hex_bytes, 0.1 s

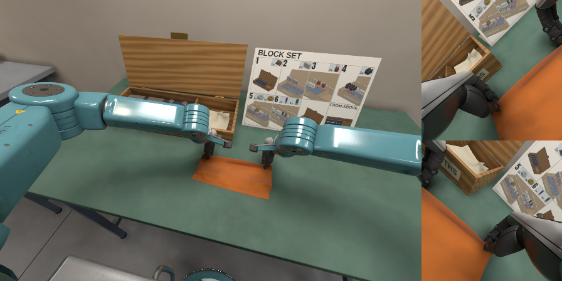R 187 471 317, -4 98 -17, 21 18 96, 0, tips 15 40 125, 21 53 125, 3 53 125. L -8 473 358, -4 98 -18, -21 -18 -96, 0, tips 14 -39 124, 22 -51 125, 2 -51 124. Base. Head 12 48. Camera 492, 0 74 67, 100 0 0

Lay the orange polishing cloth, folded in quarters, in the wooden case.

80380B7F8800800800AAA7FB7B08047FF8447FD8018237F98047F77F5800800800AA68028548017FB7C58017FD7C8800800800800800800
